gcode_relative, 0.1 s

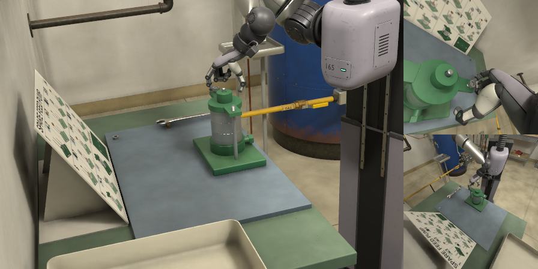R 380 -156 178, 0 0 -100, 54 -84 0, 44, tips 13 1 100, 12 79 101, 5 37 62, -8 34 55. Base. Camera 1228 890 658, -53 -74 -41, -79 61 -8

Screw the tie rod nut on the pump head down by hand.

G91 G1 X-3.2 Y2.1 Z-0.1 A0.0 B0.0 C0.0 S43.3
